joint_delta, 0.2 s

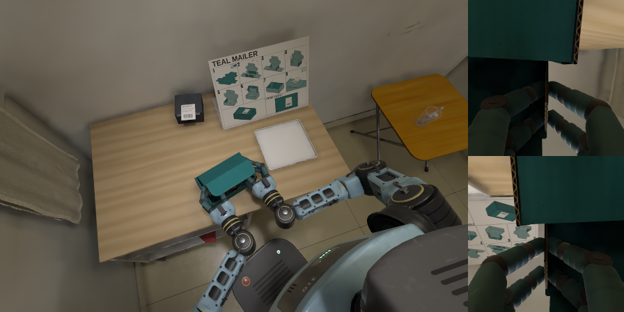R joints 20 37 -77 116 -54 -83 7, 459 -126 911, 97 -15 -17, 15 99 4, 0, tips 18 -6 130, 19 6 130, -19 6 130, -19 -6 130. L joints 14 28 -68 111 -56 -67 -2, 478 47 915, 98 -5 -17, 4 100 -5, 0, tips 19 7 130, 19 -5 130, -19 -6 131, -19 6 130. Torso joints 735. Base. Camera 225 118 1701, 34 -26 -90, -62 -79 -1

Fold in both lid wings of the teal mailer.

R493500475462427508540500t500526483i500459460m500459461r500541463 L494507478461413519563500t500471480i500540463m500541462r500460463 B500500500
